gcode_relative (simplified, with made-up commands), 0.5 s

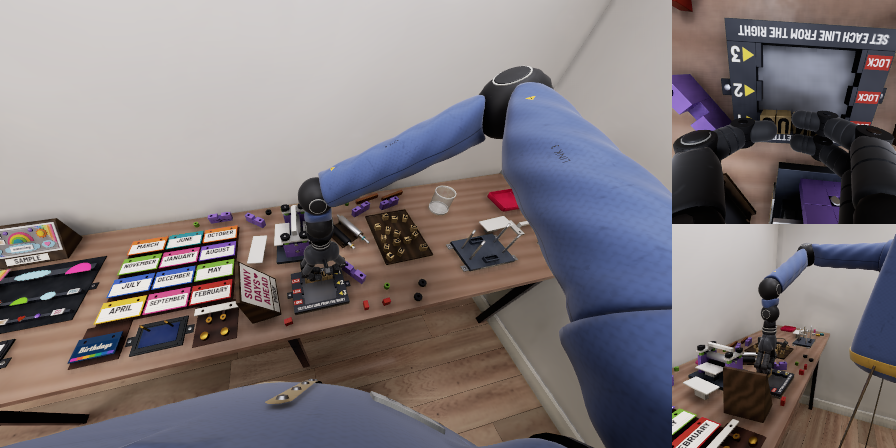R 524 129 38, 0 0 -100, -38 92 0, 15, tips 0 -19 159, 15 18 161, -15 18 161. Base. Camera 135 12 755, 66 12 -74, 18 -98 0

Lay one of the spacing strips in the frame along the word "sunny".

G91 G1 X0.0 Y-0.1 Z10.0 A0.0 B0.0 C0.0 S16.9
